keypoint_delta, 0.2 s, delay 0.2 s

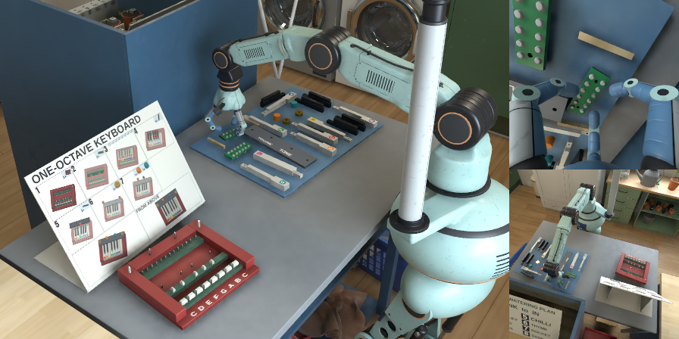R -64 1115 1749, 0 100 0, -63 0 78, 48, tips 0 -32 133, 28 16 133, -28 16 133. Base. Camera 1140, 1 59 81, 100 -1 0

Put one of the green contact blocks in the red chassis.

R499513501497500502505500497t500500500i500499500m500500500 B500500500
